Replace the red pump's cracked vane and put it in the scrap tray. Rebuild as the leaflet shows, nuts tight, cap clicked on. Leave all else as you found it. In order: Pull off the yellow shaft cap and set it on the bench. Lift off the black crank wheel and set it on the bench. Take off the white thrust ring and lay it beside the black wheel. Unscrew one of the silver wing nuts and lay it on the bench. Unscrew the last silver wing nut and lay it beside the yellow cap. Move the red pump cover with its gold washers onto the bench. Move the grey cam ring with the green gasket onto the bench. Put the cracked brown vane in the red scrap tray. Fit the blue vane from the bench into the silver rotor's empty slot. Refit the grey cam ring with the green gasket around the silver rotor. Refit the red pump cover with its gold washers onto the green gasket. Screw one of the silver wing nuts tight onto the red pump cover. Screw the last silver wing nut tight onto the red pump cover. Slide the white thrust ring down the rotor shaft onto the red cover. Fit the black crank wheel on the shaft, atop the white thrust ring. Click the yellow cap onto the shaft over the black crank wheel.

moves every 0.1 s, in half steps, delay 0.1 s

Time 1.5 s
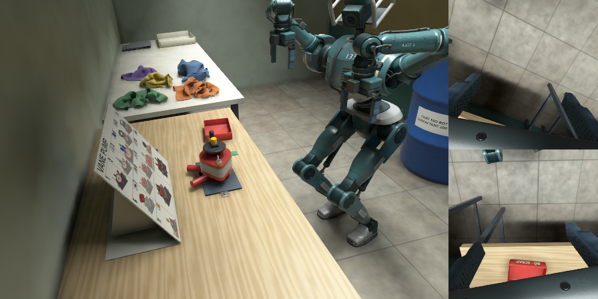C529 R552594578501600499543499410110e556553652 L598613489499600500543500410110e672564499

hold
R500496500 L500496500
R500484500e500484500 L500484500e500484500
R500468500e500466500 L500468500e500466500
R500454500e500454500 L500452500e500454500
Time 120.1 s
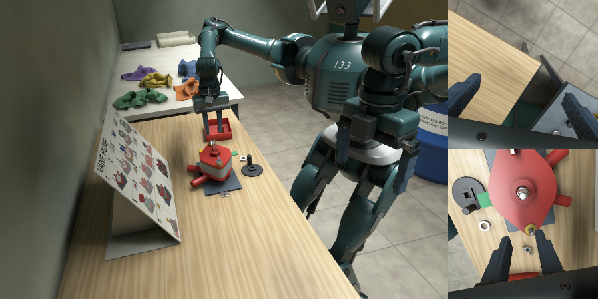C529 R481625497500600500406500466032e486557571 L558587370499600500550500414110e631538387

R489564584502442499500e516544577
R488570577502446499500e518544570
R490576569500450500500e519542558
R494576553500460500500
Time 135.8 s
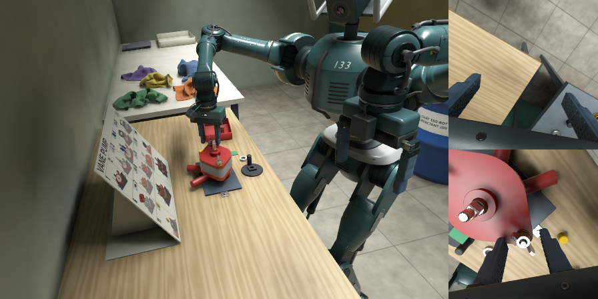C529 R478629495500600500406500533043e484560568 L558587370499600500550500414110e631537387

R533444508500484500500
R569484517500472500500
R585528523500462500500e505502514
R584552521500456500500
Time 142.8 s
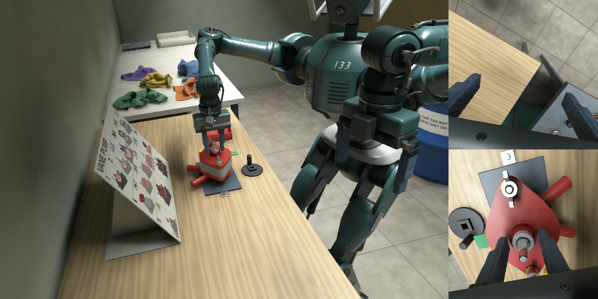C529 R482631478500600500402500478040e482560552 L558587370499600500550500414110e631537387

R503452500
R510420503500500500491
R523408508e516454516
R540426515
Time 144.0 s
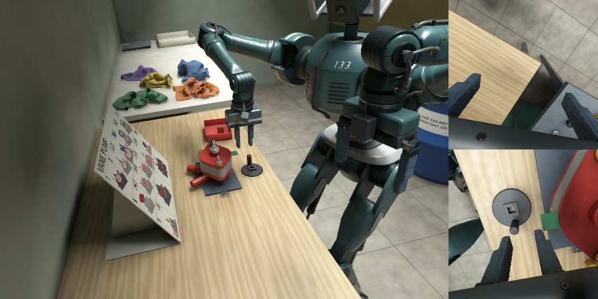C529 R509638488499600500403499477031e482558554 L558587370499600500550500414110e631537387

R513536505499500498500
R504512502
hold
R500500500
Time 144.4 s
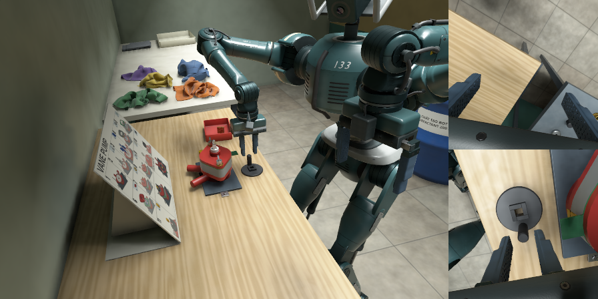C529 R511643489500600500403500477031e482561554 L558587370499600500550500414110e631537387

R500506500
R498522501
R500536503
R500540503
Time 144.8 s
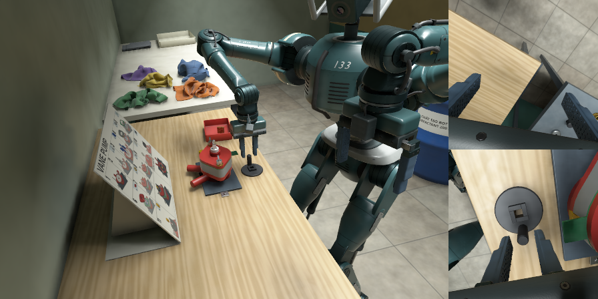C529 R510647490500600500403500477031e481563553 L558587370499600500550500414110e631537387

R500532500
R500520500
R500508500
hold
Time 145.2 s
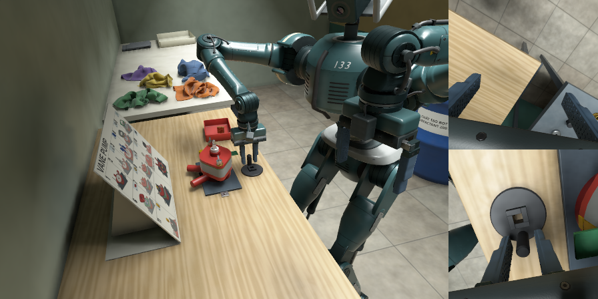C529 R510652490500600500403500477031e480566552 L558587370499600500550500414110e631537387

hold
R500500500500500500477
hold
hold
hold
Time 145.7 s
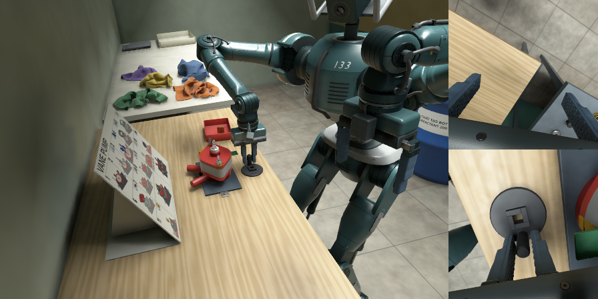C529 R510652490500600500403500477016e480566552 L558587370499600500550500414110e631537387

hold
hold
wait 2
R500458500
R497416500e514448520
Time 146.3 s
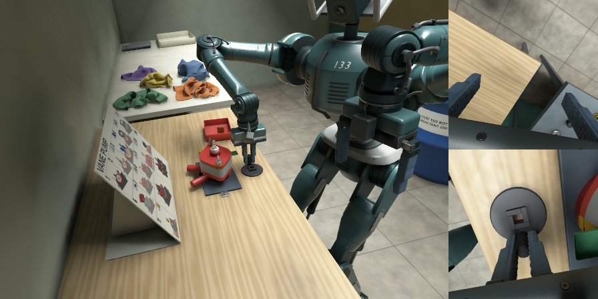C529 R510646490500600499403500477015e481565552 L558587370499600500550500414110e631537387

R497394500
R496392498
R492392499502502499500
R489392498
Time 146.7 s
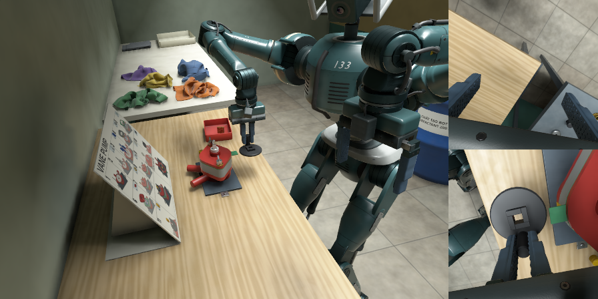C529 R509626489500600500403500477015e484553558 L558587370499600500550500414110e631537387

R485394496
R477394495e522460517
R464400494500502500500
R451414493
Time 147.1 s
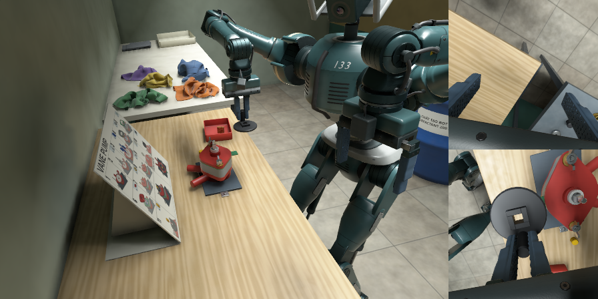C529 R504604489500600500402500478015e489546562 L558587370499600500550500414110e631538387

R430456488
R415504487
R416550489501502502500
R429576489e483532490
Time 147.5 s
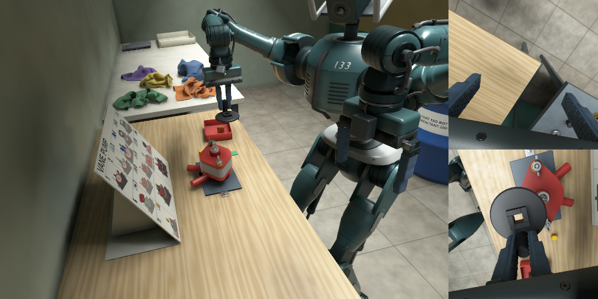C529 R489602486501600500402501479015e487549562 L558587370499600500550500414110e631538387

R450580492
R467570494
R483542497
hold
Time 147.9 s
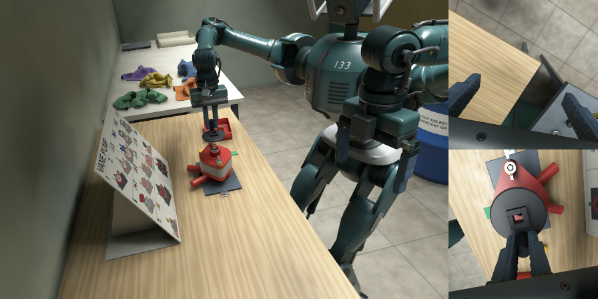C529 R481616485500600500402500479015e484554560 L558587370499600500550500414110e631537387

R500500500500500500500
hold
hold
R502502499500498500500
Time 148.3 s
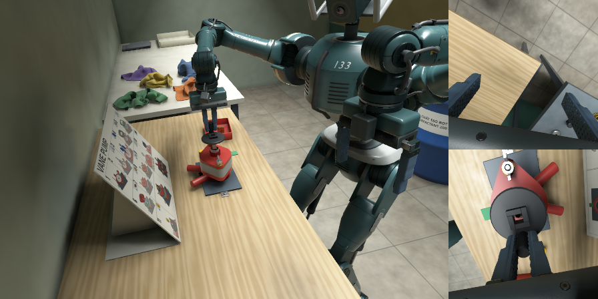C529 R481616485500600500402500479015e484554560 L558587370499600500550500414110e631537387

R503502500500496500500
R501506502
R500508500
R500512500
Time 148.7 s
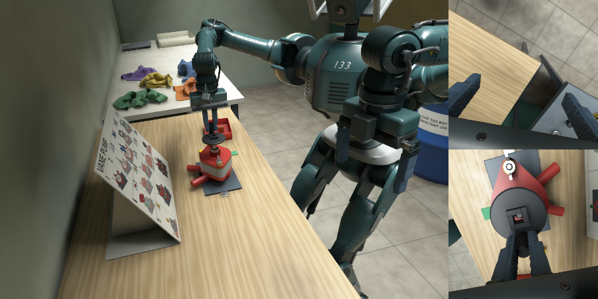C529 R481617485500600500403500478015e484555560 L558587370499600500550500414110e631537387

R500512500
R500512500
R500510500
R500512500
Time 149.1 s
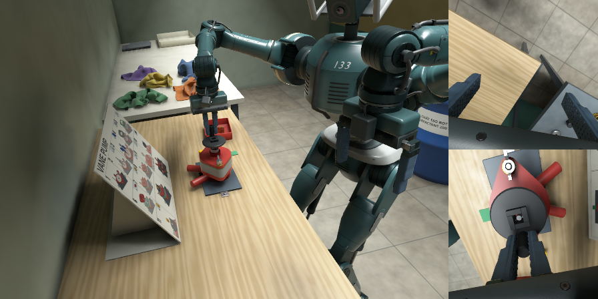C529 R481620485500600500403500478015e484556560 L558587370499600500550500414110e631537387

R500512500
R500512500
R500512500
R500512500
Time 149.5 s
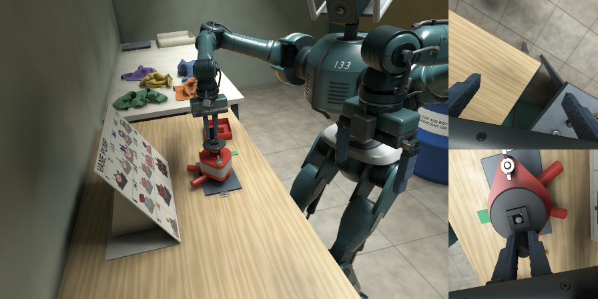C529 R481622485500600500403500478015e483557559 L558587370499600500550500414110e631537387

R500512500
R500510500
R500508500
hold
